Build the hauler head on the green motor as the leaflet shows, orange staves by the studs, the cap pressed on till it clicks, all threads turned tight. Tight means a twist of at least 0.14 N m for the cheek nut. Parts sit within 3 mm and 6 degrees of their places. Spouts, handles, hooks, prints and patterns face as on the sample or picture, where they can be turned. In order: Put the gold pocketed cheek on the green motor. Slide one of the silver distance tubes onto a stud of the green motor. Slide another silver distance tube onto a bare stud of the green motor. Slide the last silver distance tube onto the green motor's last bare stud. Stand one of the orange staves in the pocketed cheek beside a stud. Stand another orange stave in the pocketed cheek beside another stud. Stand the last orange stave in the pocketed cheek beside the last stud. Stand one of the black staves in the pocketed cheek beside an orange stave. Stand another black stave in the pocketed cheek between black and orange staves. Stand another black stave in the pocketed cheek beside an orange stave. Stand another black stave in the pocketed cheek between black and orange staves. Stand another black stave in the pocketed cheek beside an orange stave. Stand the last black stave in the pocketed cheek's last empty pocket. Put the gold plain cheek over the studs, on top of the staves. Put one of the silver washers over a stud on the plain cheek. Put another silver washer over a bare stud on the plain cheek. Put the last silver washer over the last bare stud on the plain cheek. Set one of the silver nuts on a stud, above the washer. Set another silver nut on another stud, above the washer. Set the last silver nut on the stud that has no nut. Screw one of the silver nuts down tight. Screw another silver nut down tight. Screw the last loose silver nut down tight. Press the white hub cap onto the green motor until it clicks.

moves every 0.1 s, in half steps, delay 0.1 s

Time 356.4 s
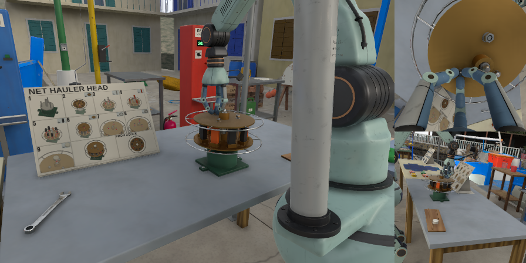C518 R516548470504600495468496405008t500488646i510506647m489506646e552435415

Rt500506498m506496497
Rt500505498
R499502498500506500500i495497498
R499504498502524499500t500504498i494496497m505497497
R499504498503546497500t500505497i493496496m506496496
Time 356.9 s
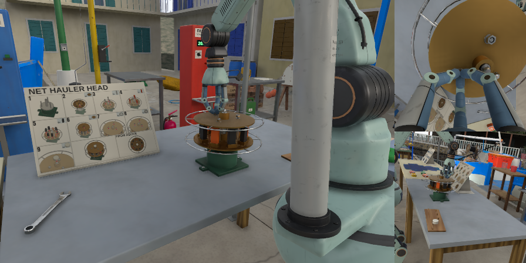C518 R516547470504600494470496405002t500491646i508504645m493504645e552435415

R500504500502574495500t500506497i492495495m507496496
R500504500504596494500t500507497i491495495m508496496
R502504499504606494500t500506497i490495494m509495495
R502504499504608494500t500507496i489494493m510495494
R502504499503606492500i488493493m511494493
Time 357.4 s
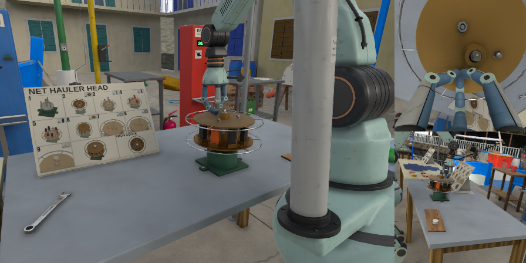C518 R516547470504600494415500447000t500493645i507504645m493503645e552435415

R502504499503606492500i489494493m510495494
R501506497503608492500t500506497i490494494
R501506497504608494500m509495495
R501506497504606494500t500505497
R501506497503608492500m509495495
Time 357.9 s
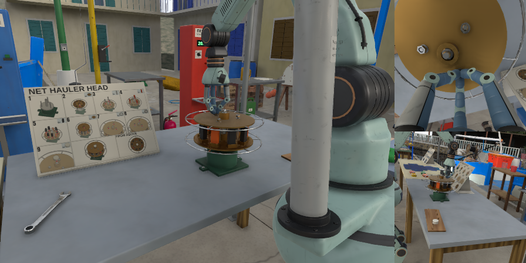C518 R516547471503600494409505542000t500493644i507504645m492504645e552435415

R501506497503608492500i491494495m509495495
R501506497503608492500i491494494m509495494
R501508497503608492500t500505498i489493493m512493493
R501508497503608492500
R501508497503606492500i488492492m512493492
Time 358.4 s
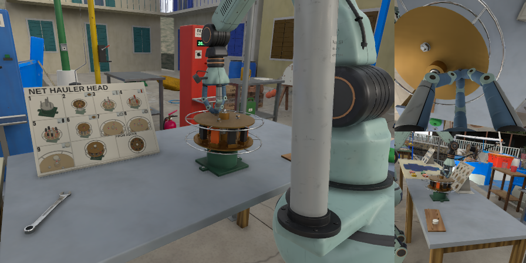C518 R516547471504600494487506599000t500495643i507505645m492505645e552435415

R499508498504604494500i489492492
R499508498504596494500t500504499i489493493m510493493
R499508498504584494500t500503499i490493493
R499508498502560495500t500500501i493495496m506495496
R499508498501536497500t500493503i501500499m498499499
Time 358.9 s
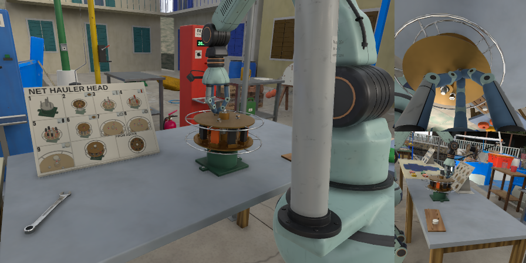C518 R516547470504600495569501572000t500496643i507505646m493506645e552435415

R499502498500504500500t500488504i506503501m493502501
R499494498498474501500t500488504i507503501m493502502
R500492500497440503500t500491502i507503502m493503502
R500496500496414506500t500497501m497502501
R500500500494400507500i501500500m499501500
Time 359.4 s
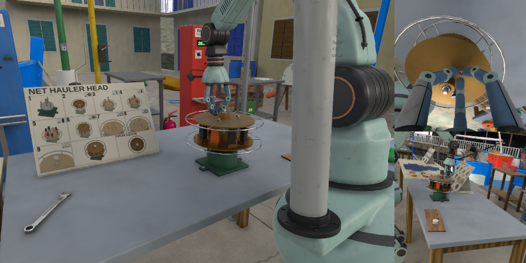C518 R516546470504600495562502578016t500483647i513508646m487508647e552435414

R500502500496404506500t500501500
R500502500498428505500
R500500500499456503500
R500498500498478501500
R500500500
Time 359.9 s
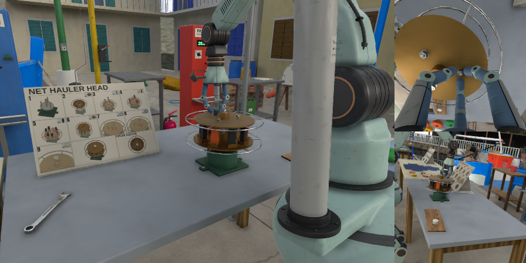C518 R516546470504600495494506600018t500483647i514508647m486508647e552435414

hold
R500500500500500500500
R500500500
hold
Rt500501500
R502506499506498504500
R502510499512498508500
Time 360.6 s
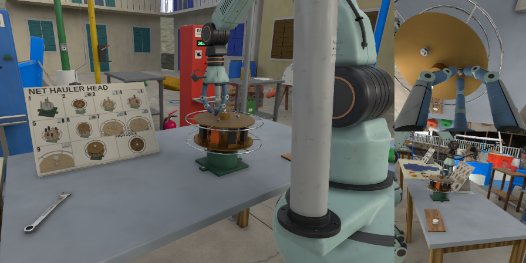C518 R516546470504600494490506599017t500483647i514508647m486508647e552435415

R501508497509496507500
R501506497
R500504500500498500500
hold
hold
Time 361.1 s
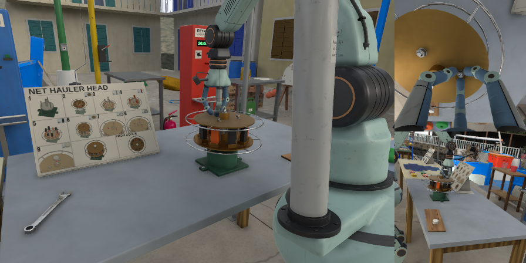C518 R516548470500600500487500599017t500484647i514508647m486508647e554433413

Rt500506500i496498500m504497500
hold
Rt500506500i496498500m504497500
Rt500501500i495498500m500500499
Rt500506497i493496497m507496496
Rt500516490i482489487m520489487
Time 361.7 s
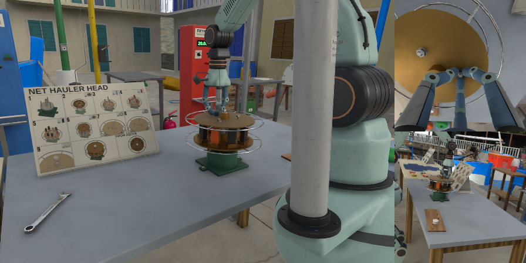C518 R516548470500600500487500599010t500488648i511506648m488507647e554433413

Rt500521487i477487482m524486483
Rm524486483
R500506500t500516491i481489486m520488486
Ri480489485m521488485
Rt500515491i479488484m522487484
Rt500516490i478488483m523487483
Ri477487482m524486481
R500506500500502500500t500517489i477487481m525486481
R500508500500512500500t500518488i476486480m525485479
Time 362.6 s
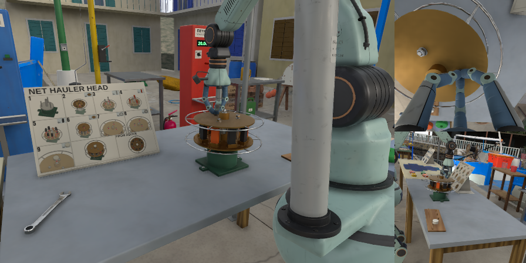C518 R516548470500600500487500599000t500495644i507504645m492505645e554433412

R500512500500522500500i475486479m526485479
R500512500500532500500t500519487i474485478m527484478
R500512500499540498500t500520486i473485477m528484476
R500512500497542499500
R500512500498544501500
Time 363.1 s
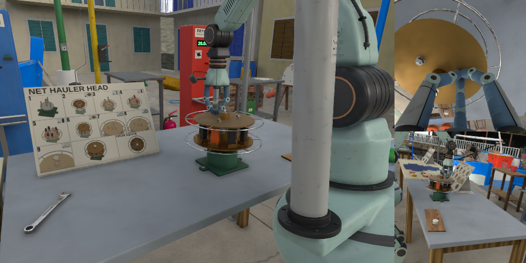C518 R516548470500600501514499599000t500495644i507504645m492505645e554433412

R501512502500544500500
R501512502500544500500
R501512502499544498500
R501512502497542499500
R503512501498532501500
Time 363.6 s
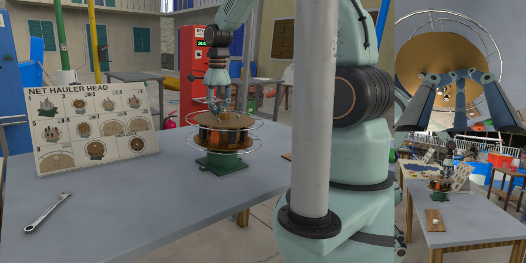C518 R516548470500600501551499586000t500495643i508505645m492506645e553433412

R503512501500522500500
R502512499500516500500
R502512499497516499500
R501500502500500500500
hold
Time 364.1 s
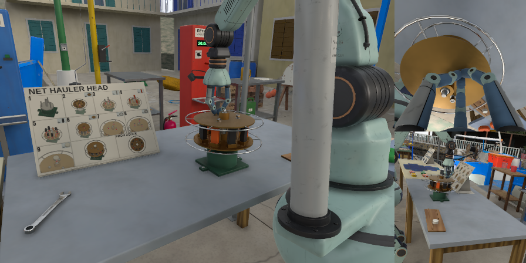C518 R516548470500600500565500576000t500495643i508504645m492506645e554433412

hold
hold
hold
Rt500519487
R501498502t500515490i477487481m524485481
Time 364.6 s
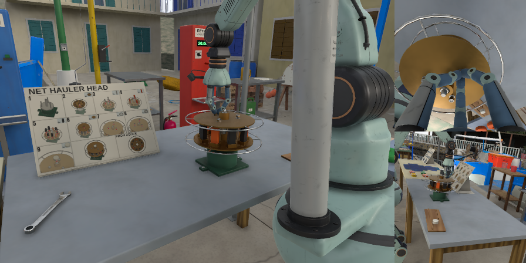C518 R516548470500600501563499578000t500495643i508504645m492506645e554433412

R501494502t500503497i489494492m511493492
R501490502501500502500t500491502i503502500m497501500
R500480500499492507500t500487504i507504502m493503501
R504472500496484512500t500489504
R516474506498474510500i505503502m495503502
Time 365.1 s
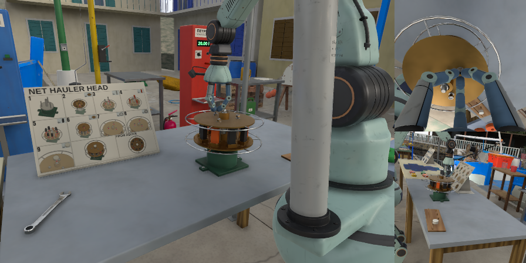C518 R516544470496600500559502581010t500487645i511506645m489506645e555432411

R529482512502466504500
R551490507503462501500
R569498493503462501500
R567500469503462501500
R555502451502462499500
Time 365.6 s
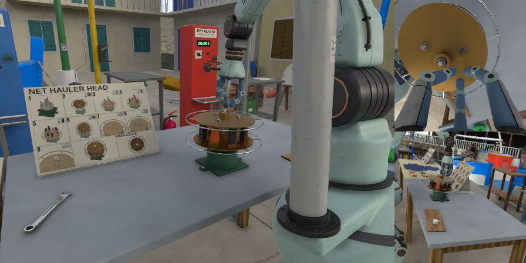C518 R529541470492600500530503595017t500484647i514508647m486508647e561429407

R534504453502460499500
R516506465502458499500
R504506483504446498500
R500504496504430500500
R500504500504418500500
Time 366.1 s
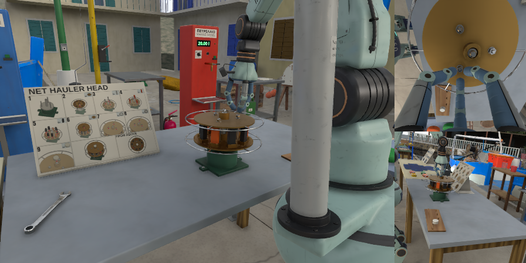C518 R535542461493600500485499599017t500484647i514508647m486508647e565426399

R500506500506410500500
R500504500507410501500
R500504500505410502500
R500504500506408500500
R500504500506408500500
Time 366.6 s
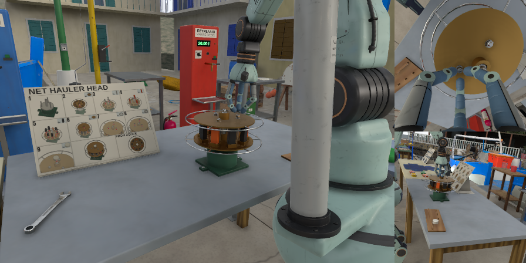C518 R535543461493600499416494554017t500484647i514508647m486508647e565427399

R500504500507408501500
R500506500505410502500
R500504500506410500500
R500504500506410500500
R500504500505414502500
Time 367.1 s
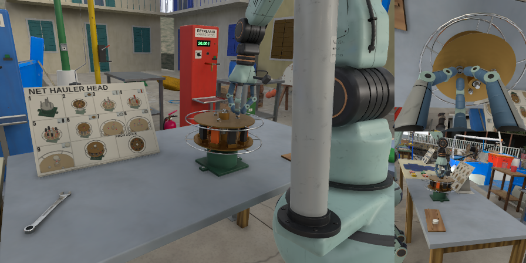C518 R535544461493600500405493470017t500484647i514508647m486508647e564427400

R500504500505424502500
R500504500504442500500
R500504500502462499500t500505500i495498500m504497500
R500508500502482499500
R500510500500498500500t500503500i497499500m503498500
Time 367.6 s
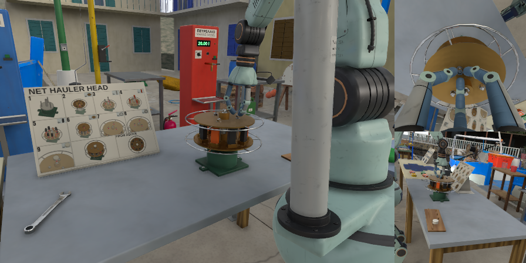C518 R535546461493600499435495424013t500486647i512507647m487507647e564427401

R500508500t500506497i491495495m509495495
R500504500500502500500i493495496m508496496
Rm506497497
Rm504498498
R500504500500504500500t500503499i495497497m505497497
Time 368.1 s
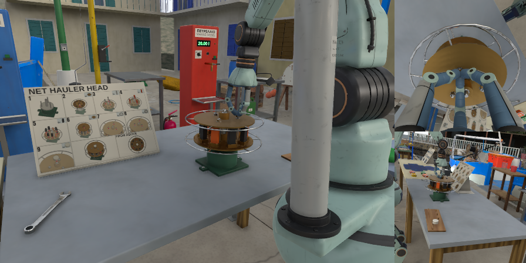C518 R535547461493600499434495425001t500491645i507504645m493504645e564427402

R500504500498522501500t500504499i494496497m506497497
R500504500497546499500t500505498i493496496m507496496
R500504500495576498500i492495495m508496495
R500504500493598499500t500505497i491494494m509495494
R500504500493606499500t500506497i490494494m510494494
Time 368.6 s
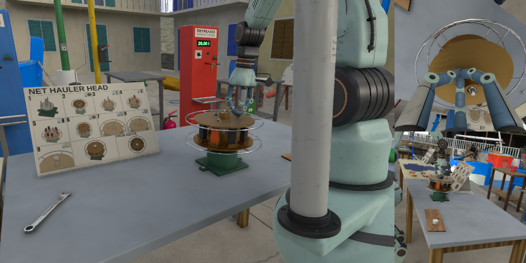C518 R535547461493600500409494459000t500493644i507504645m493504645e564427402

R500504500493608499500i489493493m511494493
R500504500494608500500t500507496i488492492m512493492
R500504500492610501500t500508496i487492491m513493492
R502504499491608499500
R501504497491608499500
